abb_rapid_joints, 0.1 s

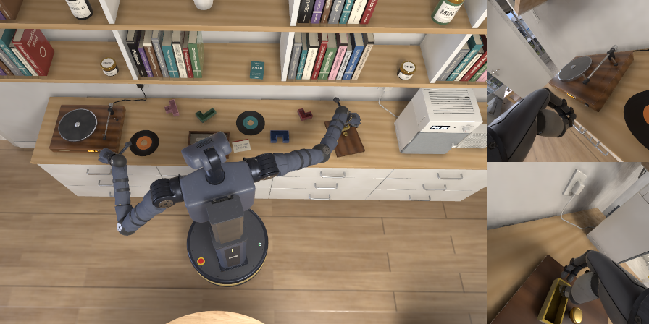R joints 11 67 0 44 35 -58 58, 350 -850 49, 0 0 -100, 3 -100 0, 12, tips 15 33 125, 24 61 126, 6 60 126, -10 40 66, -22 39 59. L joints -8 43 15 117 13 -76 54, 477 493 118, 24 5 -97, -69 -70 -21, 0, tips 15 -45 123, 24 -51 125, 6 -51 124, -10 -43 56, -22 -42 51. Torso joints 639. Base. Camera -514 47 1829, 41 -12 -91, -28 -96 0
T_ROB_R: MoveAbsJ [11.2,66.9,-0.1,44.3,34.7,-58.4,57.8], vmax, fine, tool0;
T_ROB_R: g_MoveTo 12.1;
T_ROB_R: Set_thumb [14.8,33.3,124.6];
T_ROB_R: Set_index [24.2,60.6,126.0];
T_ROB_R: Set_middle [5.9,60.2,125.6];
T_ROB_R: Set_ring [-10.2,40.1,65.7];
T_ROB_R: Set_little [-21.7,39.4,59.2];
T_ROB_L: MoveAbsJ [-7.9,42.5,15.1,117.5,13.1,-75.6,53.7], vmax, fine, tool0;
T_ROB_L: g_MoveTo 0.0;
T_ROB_L: Set_thumb [15.2,-45.2,122.9];
T_ROB_L: Set_index [24.3,-51.0,124.9];
T_ROB_L: Set_middle [5.8,-51.1,123.8];
T_ROB_L: Set_ring [-10.4,-43.2,55.8];
T_ROB_L: Set_little [-22.1,-42.0,51.0];
Set_torso [639.5];
Set_base [0.0,0.0,0.0];

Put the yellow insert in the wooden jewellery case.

T_ROB_R: MoveAbsJ [11.9,66.4,-0.6,43.5,34.2,-57.9,57.7], vmax, fine, tool0;
T_ROB_R: g_MoveTo 11.9;
T_ROB_R: Set_thumb [14.6,33.3,124.7];
T_ROB_R: Set_index [24.2,61.4,126.0];
T_ROB_R: Set_ring [-10.3,40.0,65.7];
T_ROB_R: Set_little [-21.4,39.4,58.6];
T_ROB_L: Set_thumb [17.1,-57.6,118.0];
T_ROB_L: Set_index [21.3,-43.6,121.9];
T_ROB_L: Set_middle [5.4,-46.4,121.3];
T_ROB_L: Set_ring [-10.7,-42.8,55.4];
T_ROB_L: Set_little [-21.7,-42.0,51.0];
